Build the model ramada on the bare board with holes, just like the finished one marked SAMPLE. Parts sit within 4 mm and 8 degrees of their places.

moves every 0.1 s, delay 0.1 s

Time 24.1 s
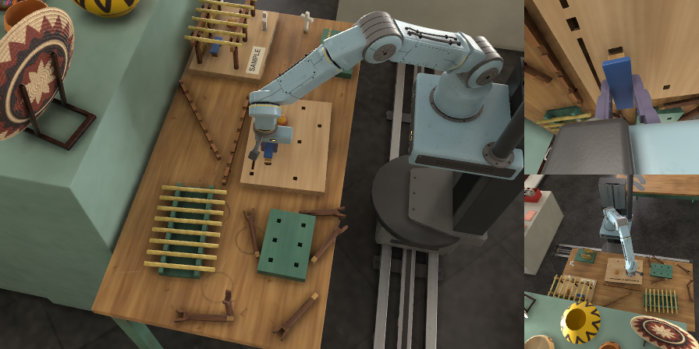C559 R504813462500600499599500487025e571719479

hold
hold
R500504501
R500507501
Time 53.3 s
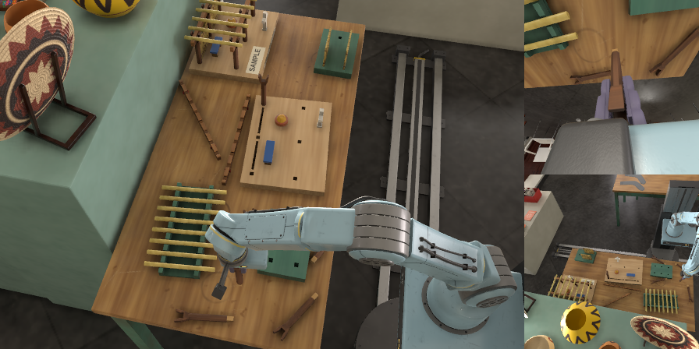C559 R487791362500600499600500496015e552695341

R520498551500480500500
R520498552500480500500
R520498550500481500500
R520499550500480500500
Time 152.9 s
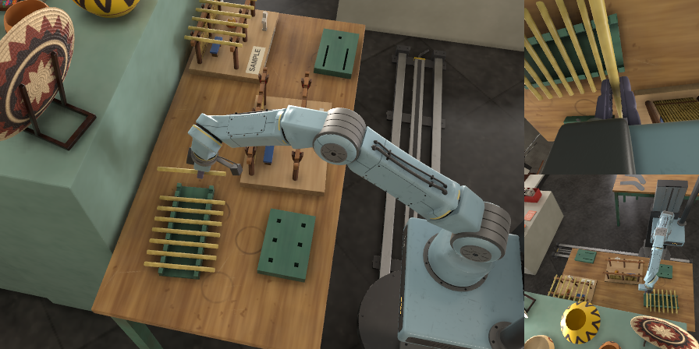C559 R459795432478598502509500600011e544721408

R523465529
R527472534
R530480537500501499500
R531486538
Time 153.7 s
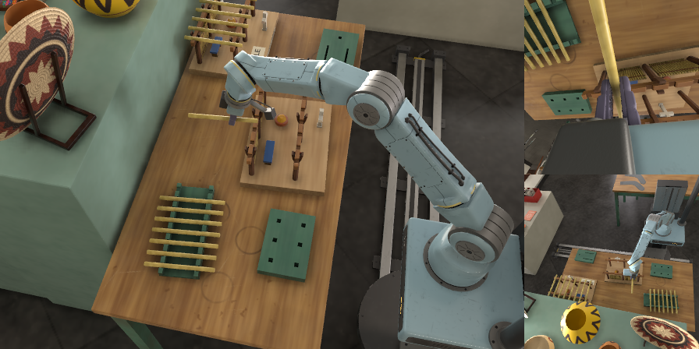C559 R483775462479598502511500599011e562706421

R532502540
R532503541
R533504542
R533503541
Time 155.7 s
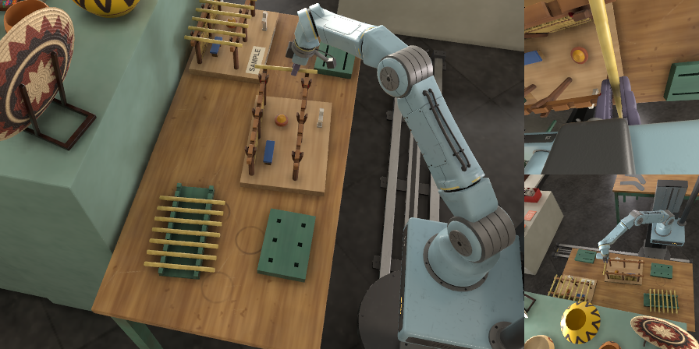C559 R525786515479598503513500599011e583717450

R500508500
R500507500
hold
R500501500
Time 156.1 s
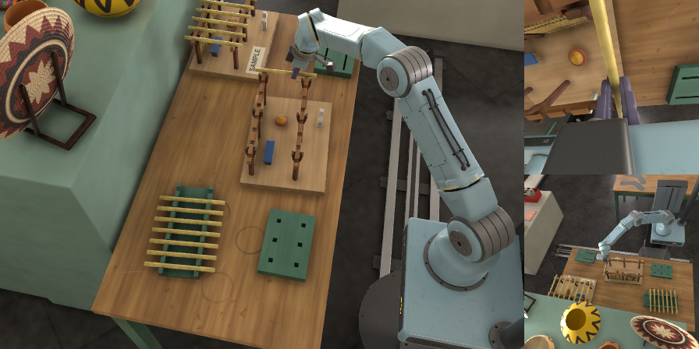C559 R525790515478597503513500599011e583718451

hold
hold
R500500500500500500510
hold
hold
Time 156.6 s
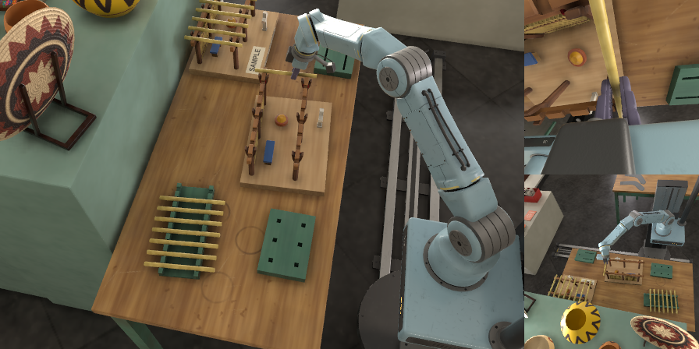C559 R525790515478597503513500599013e583718451

hold
hold
hold
R500500499
R499498497
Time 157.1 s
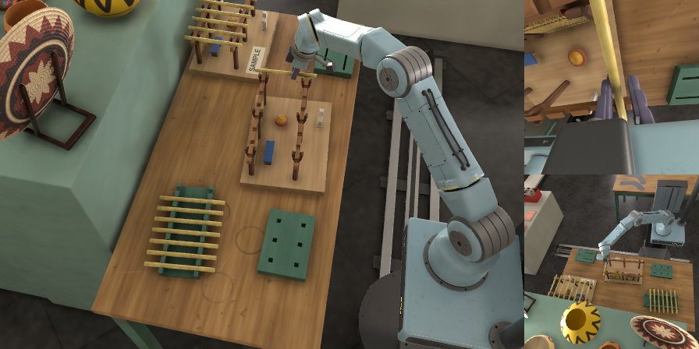C559 R525790515478597503513500599021e583718451

R499487498
R498475497
R491470486500500499500
R481473471500499498500
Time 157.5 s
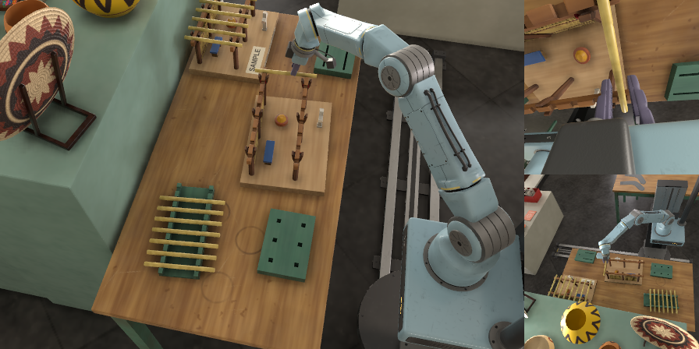C559 R525783514478597503513500599021e584715449

R472483461500499497500
R470494458500500497500
R470502457499500497500
R469505455499499497500
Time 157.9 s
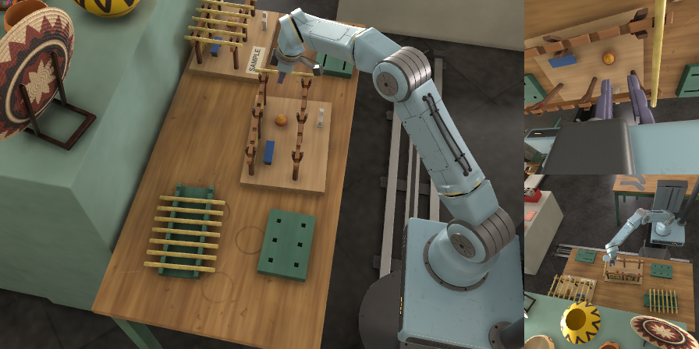C559 R513777496482598503513500599021e578708440

R469507456500499497500
R469508456500499497500
R470508456
R470508455499500498500
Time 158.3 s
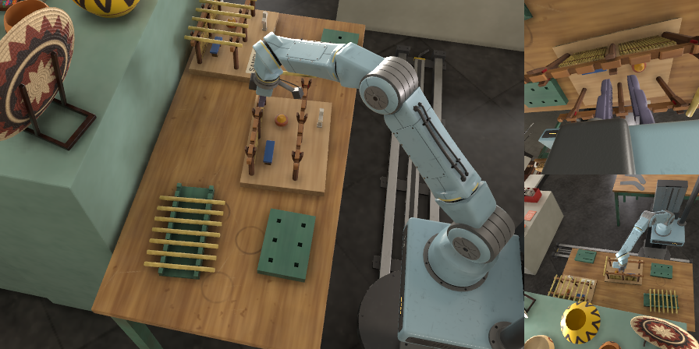C559 R499780477486599502511500599021e569706430

R469507456499500497500e480506482
R468507456500499497500
R470508457500499497500
R470508456500499497500
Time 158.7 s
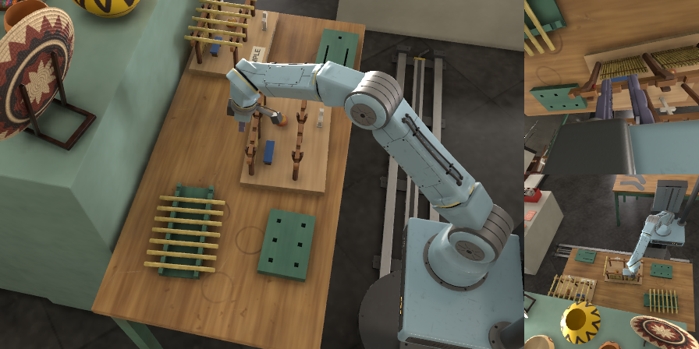C559 R486784457490599501511500599021e560708421

R470510457499500497500
R470513457499500497500
R470517457500499498500
R471521459500499498500
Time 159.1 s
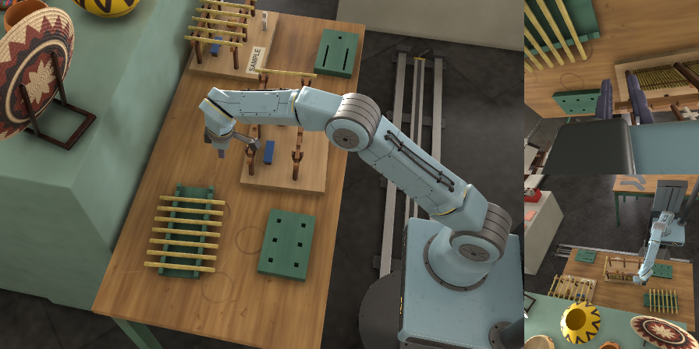C559 R473789438495600500510500599021e550714412

R475527464500499497500
R478535468
R484540477499500498500
R491541487
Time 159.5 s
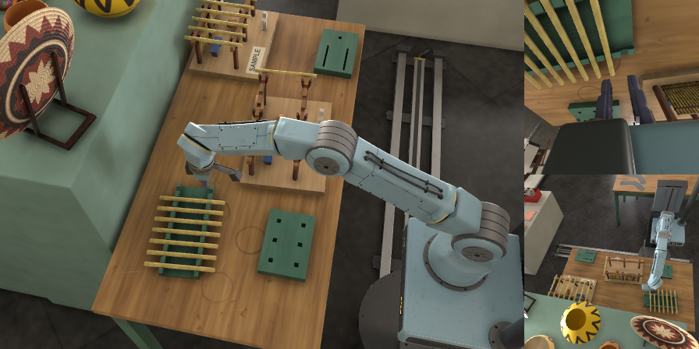C559 R462802423498600500509500600021e540726403

R496535495
R499524498
R500512500
R500504501
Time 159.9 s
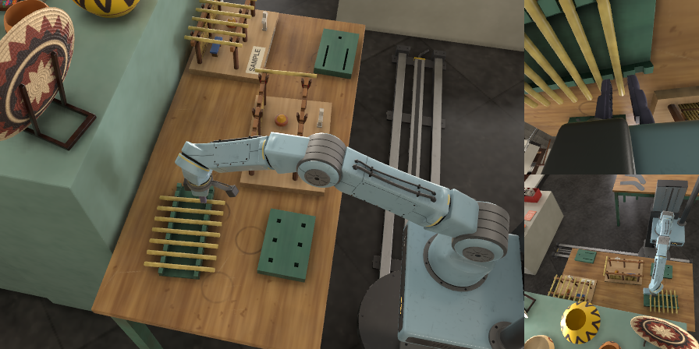C559 R461815421499600499509501600021e535736402

hold
hold
R494509500
R490518501
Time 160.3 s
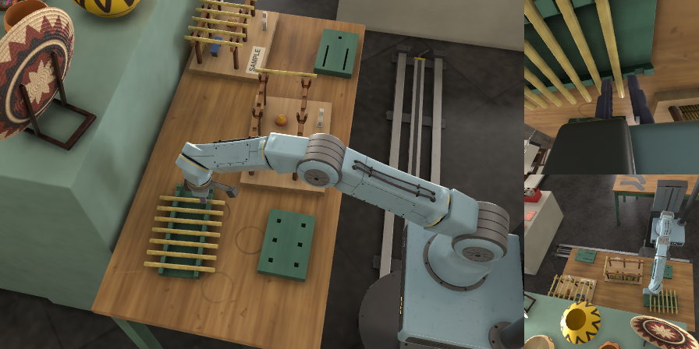C559 R460816421499600499509501600021e535737402

R492521501
R497514502
R500507501
R500503501
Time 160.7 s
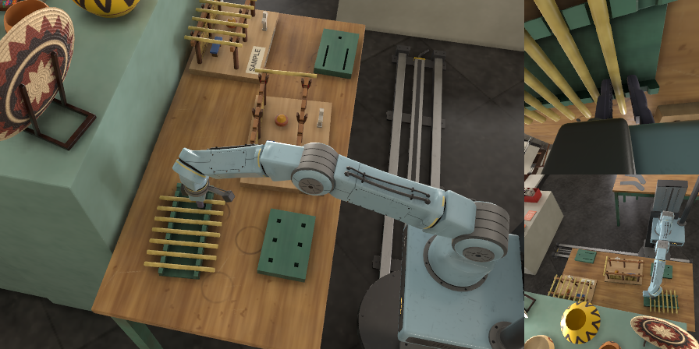C559 R457823422499600499509501600021e533746403

hold
R500500500500500500479
hold
hold
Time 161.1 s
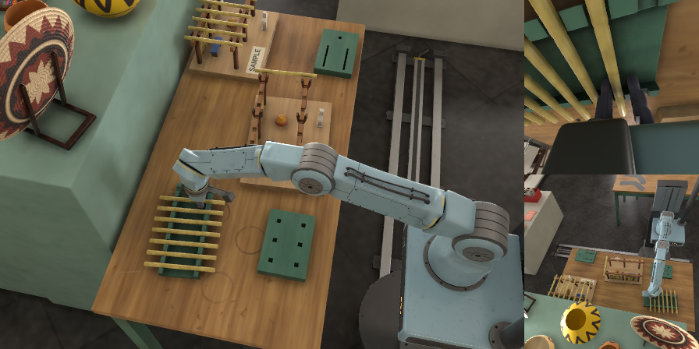C559 R458823422499600499509501600019e533746403

hold
hold
hold
hold
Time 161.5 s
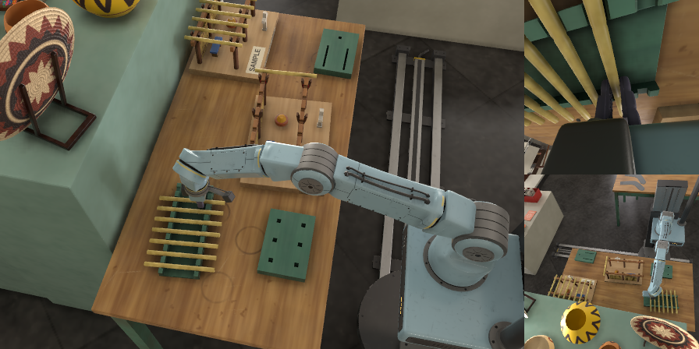C559 R458823422499600499509501600011e533746403

hold
R500487500
R500472500
R500458501
R502452502
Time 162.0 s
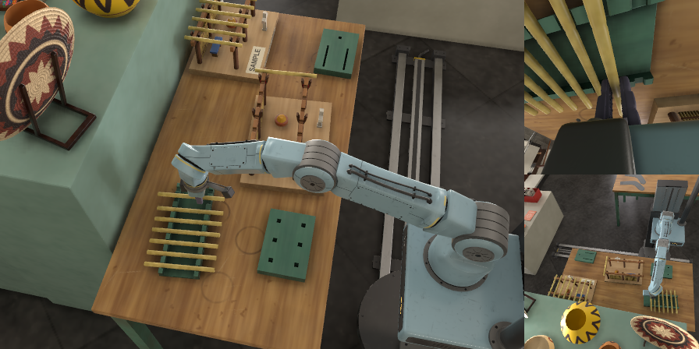C559 R458815422499600499509501600011e533743402

R506449507
R512451515
R519458524
R525466531500501500500
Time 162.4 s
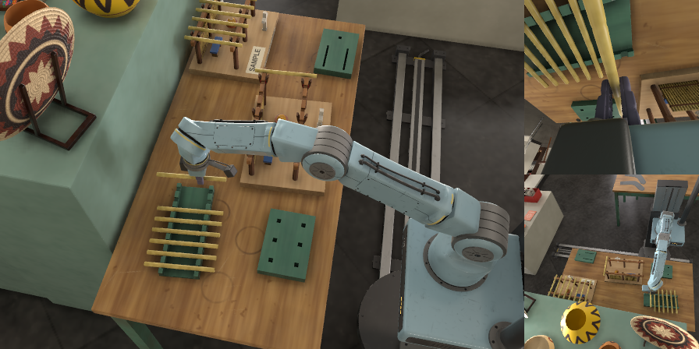C559 R461794426499600500509501600011e538730403

R529474536
R531481538
R532486539
R533489540500501500500
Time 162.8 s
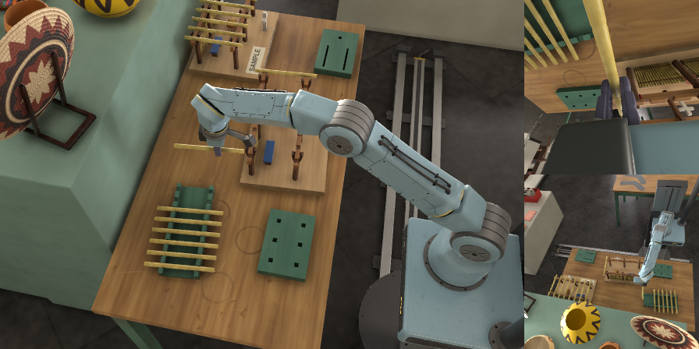C559 R474783442499600500510501600011e547718410

R533492541
R534495542
R534497541
R534499542500501499500
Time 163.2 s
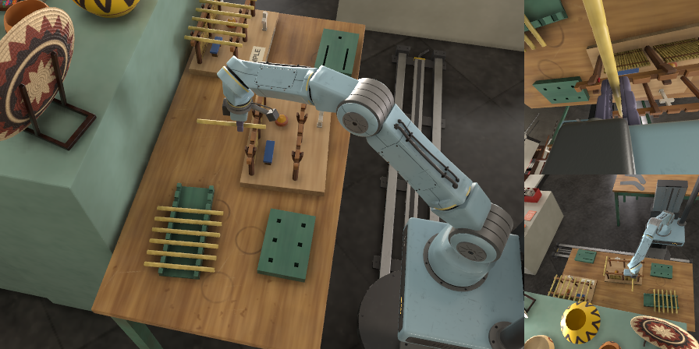C559 R489780460499600500511501599011e556711419

R534499542
R534500542
R534499541
R534499542501501500500
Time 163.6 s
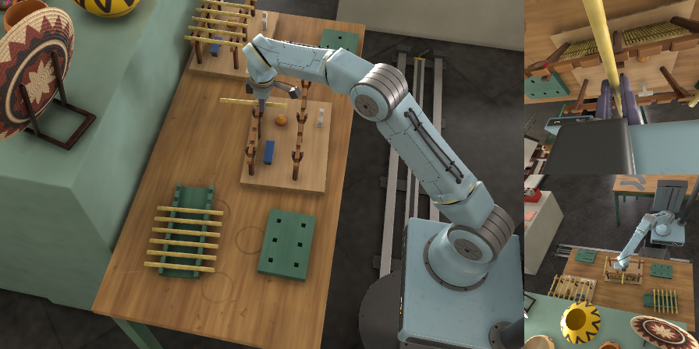C559 R504780478499600500512500599011e564709428

R533500542
R532502540
R529506536
R524510529
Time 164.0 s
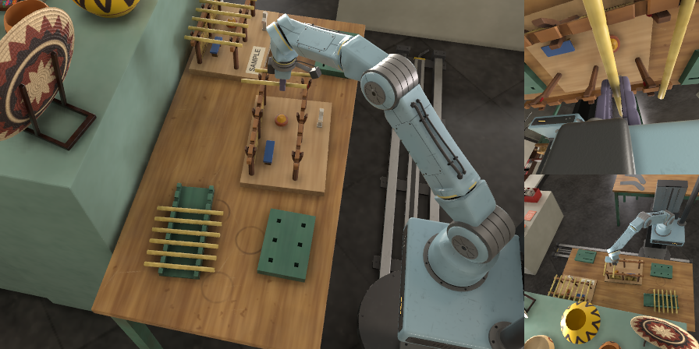C559 R518780497499600500512500599011e572711437

R515513519
R508513510
R503508504
hold
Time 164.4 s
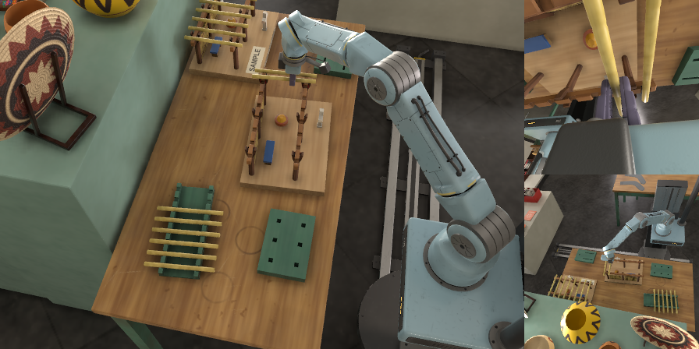C559 R524785504499600500512500599011e575714443

hold
hold
R500504499499501500500
R500507499
R500509500
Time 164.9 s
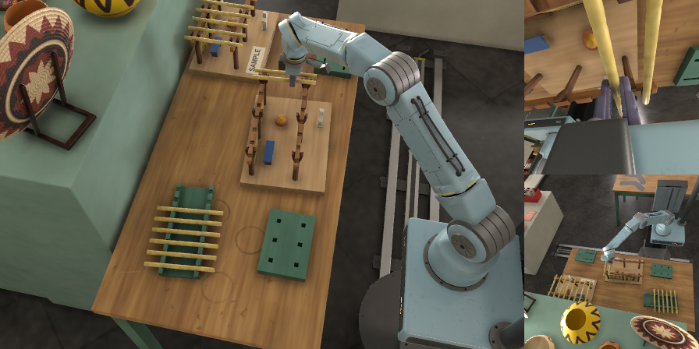C559 R524787504499600500513500599011e575715443

R500508500
R500508500
R500506500
R500504500
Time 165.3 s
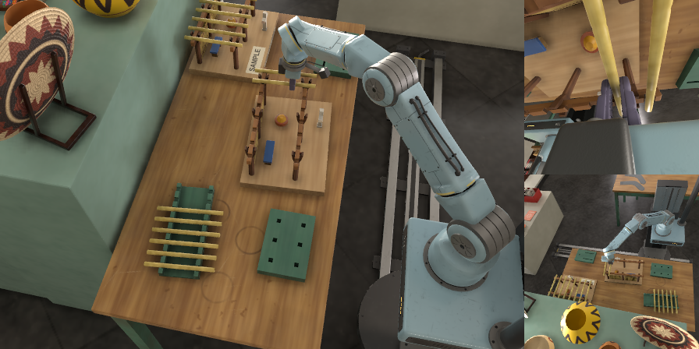C559 R524790504499600500513500599011e574716444

hold
hold
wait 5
R501501500500500500510
hold
